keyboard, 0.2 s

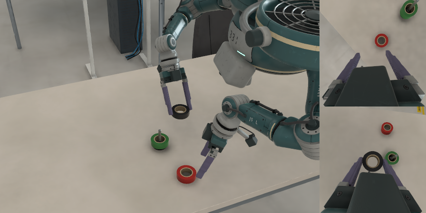R 73 812 1056, 22 82 -53, -93 1 -37, 61. L 127 804 791, -30 95 7, 23 0 97, 80. Camera 918, 0 60 80, 100 0 0

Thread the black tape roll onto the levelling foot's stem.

R> a32 r2 s31 e5 x10
